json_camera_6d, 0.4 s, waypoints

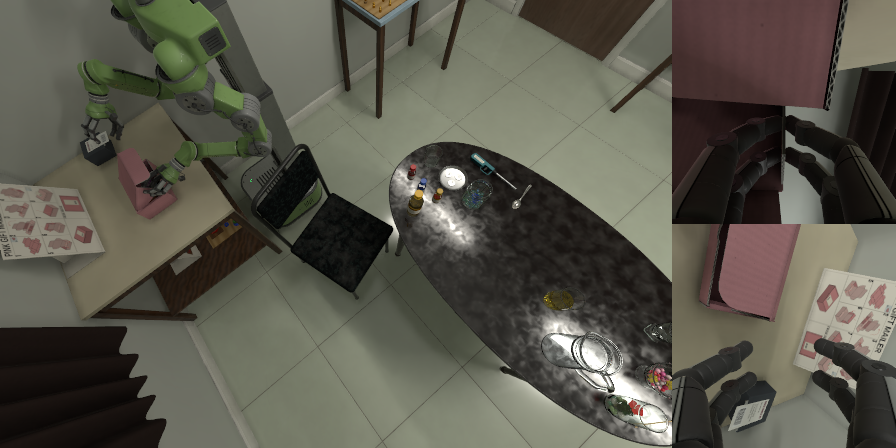R -960 -362 1165, -32 75 58, -43 42 -80, 60, tips 18 -38 146, 18 38 147, -18 38 146, -18 -38 146. L -802 -139 1200, -71 71 -6, 69 67 -26, 0, tips 19 6 146, 18 -7 145, -18 -7 146, -18 6 146. Base. Camera 1092, -13 -34 -93
{"right": {"position": [-0.960, -0.362, 1.165], "rotation": [0.840, 0.509, -0.189, -0.435, 0.422, -0.795], "gripper": 0.060, "thumb": [0.018, -0.038, 0.146], "index": [0.018, 0.038, 0.147], "middle": [-0.018, 0.038, 0.146], "ring": [-0.018, -0.038, 0.146]}, "left": {"position": [-0.802, -0.139, 1.200], "rotation": [0.144, 0.230, 0.962, 0.693, 0.671, -0.264], "gripper": 0.000, "thumb": [0.019, 0.006, 0.146], "index": [0.018, -0.007, 0.145], "middle": [-0.018, -0.007, 0.146], "ring": [-0.018, 0.006, 0.146]}, "base": [0.000, 0.000, 0.000]}

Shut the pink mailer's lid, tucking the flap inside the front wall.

{"right": {"position": [-0.948, -0.344, 1.146], "rotation": [0.752, 0.373, -0.544, -0.659, 0.424, -0.621], "gripper": 0.060, "thumb": [0.018, -0.038, 0.146], "index": [0.018, 0.038, 0.147], "middle": [-0.018, 0.038, 0.146], "ring": [-0.018, -0.038, 0.146]}, "left": {"position": [-0.802, -0.139, 1.200], "rotation": [0.138, 0.230, 0.963, 0.693, 0.672, -0.260], "gripper": 0.000, "thumb": [0.019, -0.010, 0.137], "index": [0.018, 0.013, 0.134], "middle": [-0.018, 0.018, 0.133], "ring": [-0.018, -0.017, 0.133]}, "base": [0.000, 0.000, 0.000]}
